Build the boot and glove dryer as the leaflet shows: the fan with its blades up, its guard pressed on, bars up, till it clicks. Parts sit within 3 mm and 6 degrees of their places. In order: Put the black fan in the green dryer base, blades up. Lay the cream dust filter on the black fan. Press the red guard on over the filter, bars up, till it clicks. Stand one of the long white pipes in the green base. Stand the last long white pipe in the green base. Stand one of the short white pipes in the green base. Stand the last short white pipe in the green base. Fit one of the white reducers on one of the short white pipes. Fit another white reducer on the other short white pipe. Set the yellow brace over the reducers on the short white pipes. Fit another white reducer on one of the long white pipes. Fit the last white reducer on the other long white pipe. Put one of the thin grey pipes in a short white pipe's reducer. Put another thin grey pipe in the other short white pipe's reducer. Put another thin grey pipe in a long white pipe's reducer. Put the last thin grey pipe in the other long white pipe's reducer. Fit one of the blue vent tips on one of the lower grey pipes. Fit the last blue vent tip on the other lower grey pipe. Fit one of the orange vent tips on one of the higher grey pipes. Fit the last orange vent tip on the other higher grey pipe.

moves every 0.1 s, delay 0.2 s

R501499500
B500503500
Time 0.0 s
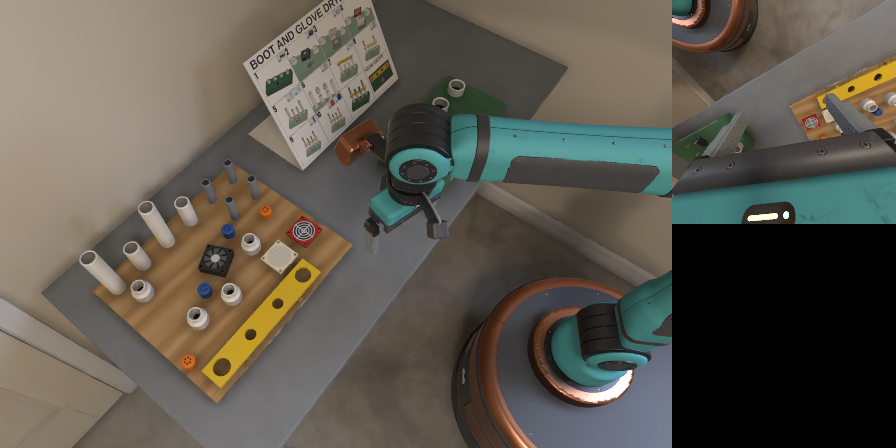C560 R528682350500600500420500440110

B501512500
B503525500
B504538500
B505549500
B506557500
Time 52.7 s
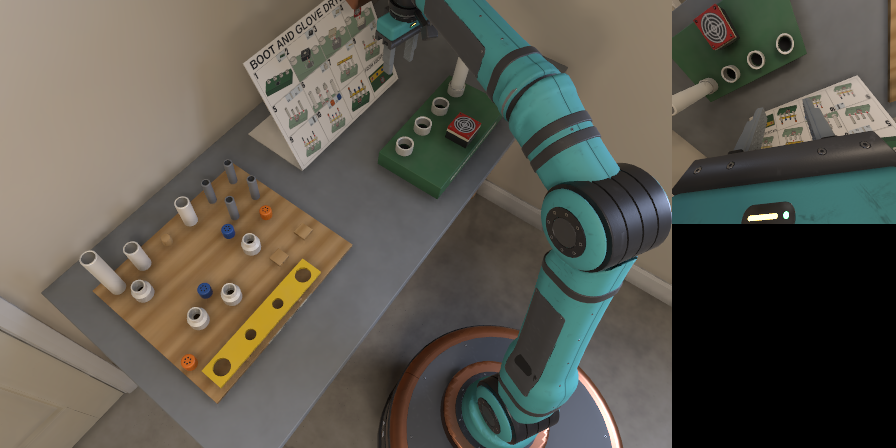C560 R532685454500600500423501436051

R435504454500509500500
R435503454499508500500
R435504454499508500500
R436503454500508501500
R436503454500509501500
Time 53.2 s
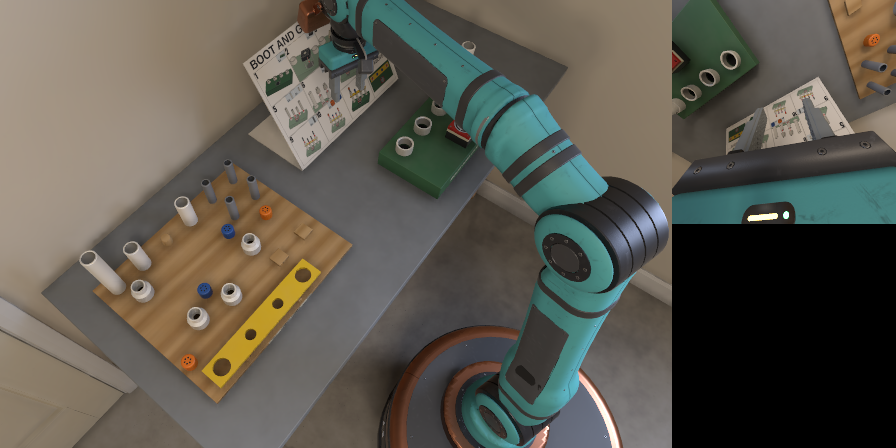C560 R505687435501600501415501447051

R436503454500509501500
R436504455499509501500
R436504455500508501500
R436503455500508501500
R436503454500508501500
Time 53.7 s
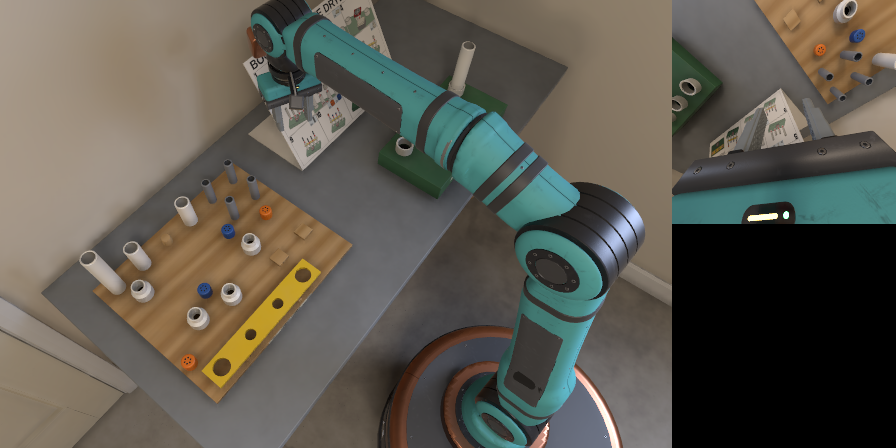C560 R477689416501600500409501458051

R436504454499509500500
R436503454499509501500
R436503455500509501500
R436503455500508501500
R437503455500508500500
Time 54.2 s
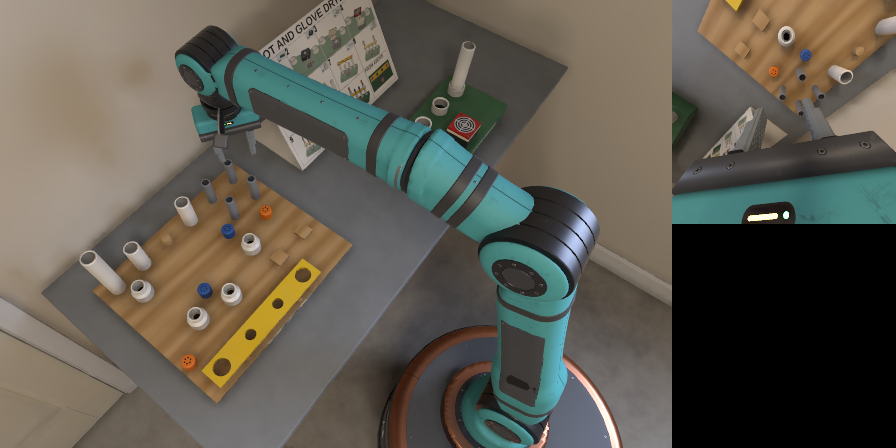C560 R450691396501600500405501470051

R437503455499508500500
R437503455499508501500
R437504454499509501500
R437505454500509501500
R438506455500509500500
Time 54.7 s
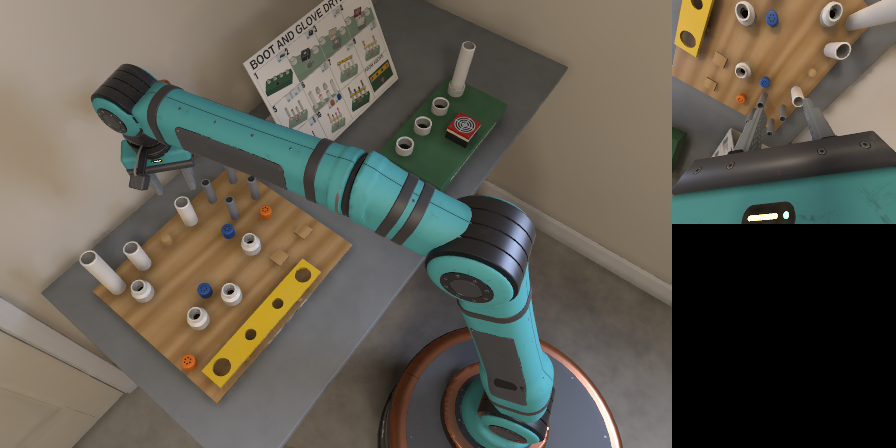C560 R422692378501600501402501482051

R439507457500508500500
R444508460500507500500
R450510464499506501500
R461511471499505501500
R471513478499504501500
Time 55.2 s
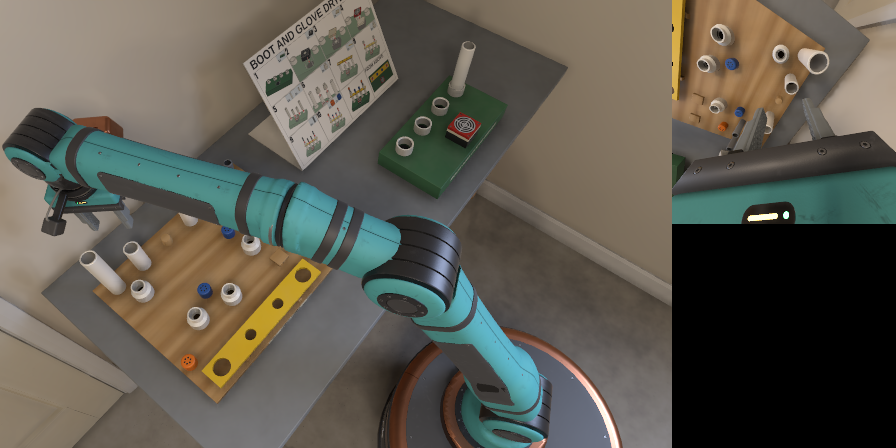C560 R395696359501600501400501494051

R482513486
R492512493
R498508498
hold
hold
